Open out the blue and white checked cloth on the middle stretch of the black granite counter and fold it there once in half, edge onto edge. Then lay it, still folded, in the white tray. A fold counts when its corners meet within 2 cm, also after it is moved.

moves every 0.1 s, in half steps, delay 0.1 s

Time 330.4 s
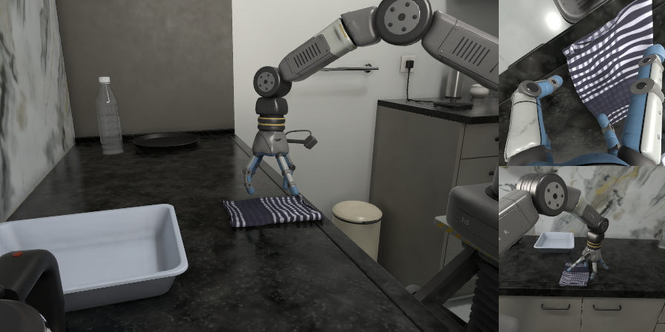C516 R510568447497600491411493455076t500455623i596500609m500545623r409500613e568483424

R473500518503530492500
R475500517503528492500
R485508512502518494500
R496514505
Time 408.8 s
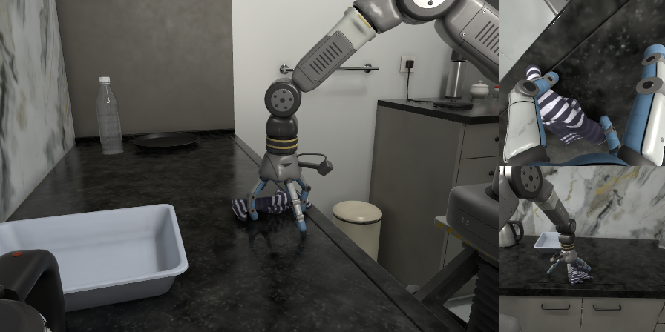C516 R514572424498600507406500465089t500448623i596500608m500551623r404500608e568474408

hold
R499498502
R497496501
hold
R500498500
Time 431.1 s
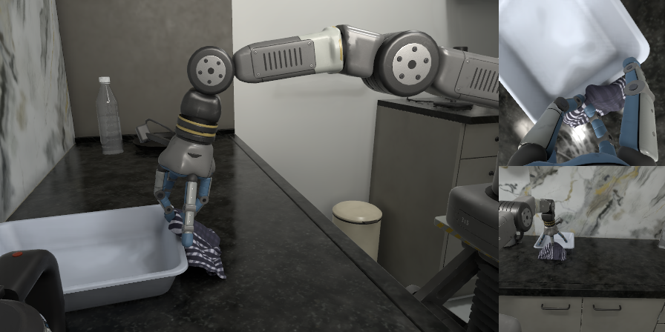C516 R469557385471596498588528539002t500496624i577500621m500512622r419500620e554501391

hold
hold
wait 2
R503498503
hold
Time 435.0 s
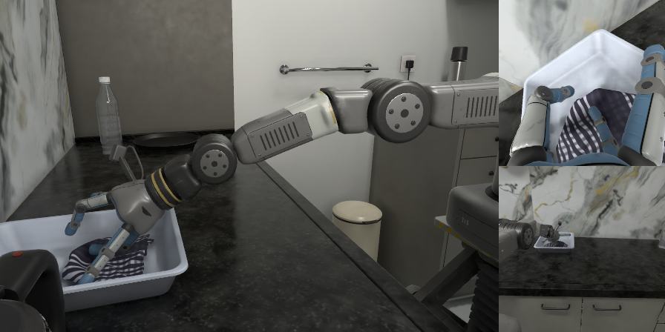C516 R437562377414551490544582536034t500476623i596500609m500524623r407500612e552517389

Rr497500497
R504494501501500498500
R513478505502500488500
R523456508504500476500r495500495
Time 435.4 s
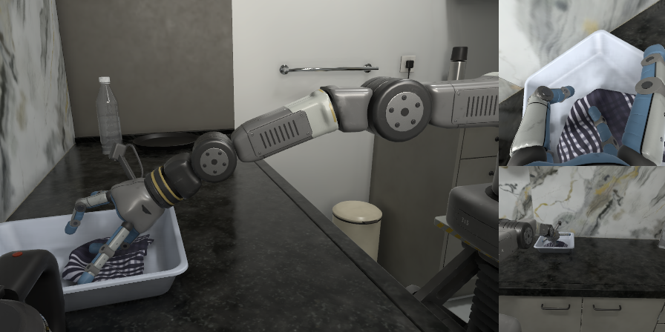C516 R438561377415552490546581536034t500476623i596500609m500524623r408500612e552517389

R534442512504502470500
R540438514504502470500
R543438515504500472500r497500497
R546440514503500473500r497500497
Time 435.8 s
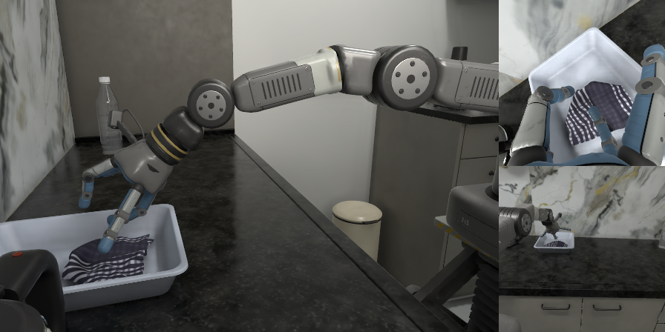C516 R445550379428569493562569538034t500476623i596500609m500524623r407500611e553506389

R548442515503500473500
R548448515504500476500
R544458513503500480500
R537466511502500484500
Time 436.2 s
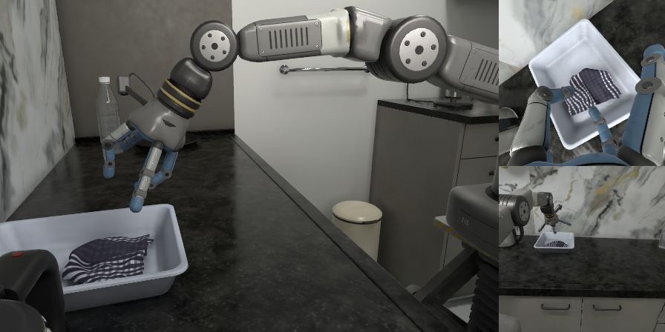C516 R455539382442581495573555540034t500476623i596500609m500524623r407500612e556496391

R523480508501500490500
hold
hold
hold
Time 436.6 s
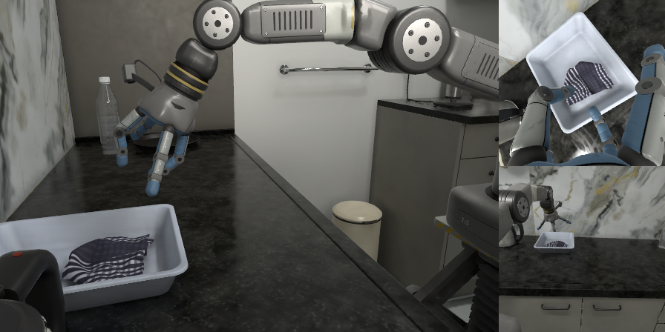C516 R458536383447585495577550540034t500476623i596500609m500524623r407500612e557493391

hold
hold
hold
hold
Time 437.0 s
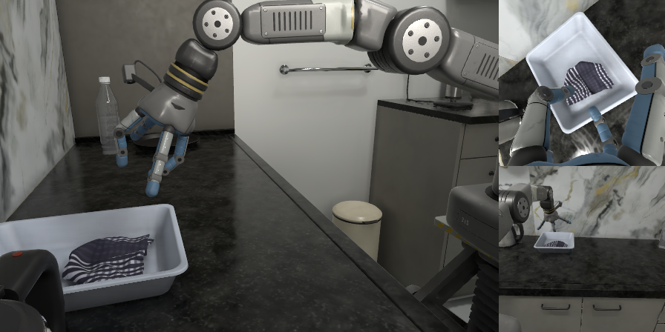C516 R458536383447585495577550540034t500476623i596500609m500524623r407500612e557493391

hold
hold
hold
hold
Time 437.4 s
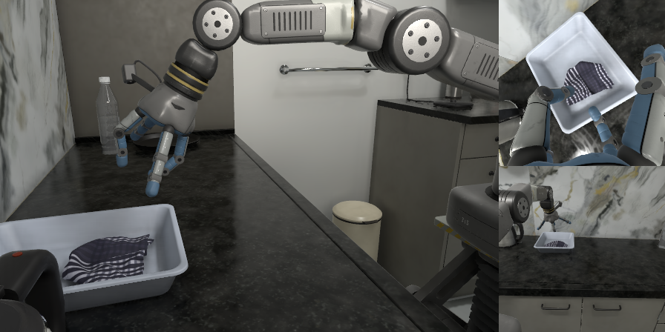C516 R458536383447585495577550540034t500476623i596500609m500524623r407500612e557493391

done
